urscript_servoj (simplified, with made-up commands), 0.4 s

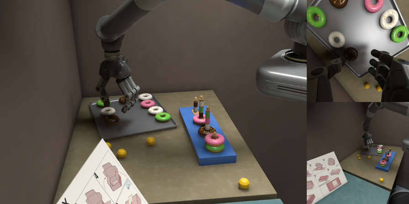R joints -49 59 -39 80 -121 -66 5, 648 265 93, -1 -1 -100, -98 -22 1, 70, tips 0 -48 176, 30 46 178, 0 46 178, -30 45 178. Torso joints 809. Camera -207 1144 629, 56 -72 -40, -80 -60 -3
servoj([-0.8492, 1.0296, -0.6868, 1.3995, -2.1205, -1.1450, 0.0888])
rq_move(138)
set_thumb([0.000, -0.048, 0.176])
set_index([0.030, 0.046, 0.178])
set_middle([0.000, 0.046, 0.178])
set_ring([-0.030, 0.045, 0.178])
set_torso([0.809])

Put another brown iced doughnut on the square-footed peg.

servoj([-0.7990, 1.1249, -0.6620, 1.2629, -2.0997, -1.1657, 0.1305])
rq_move(136)
set_ring([-0.030, 0.046, 0.178])
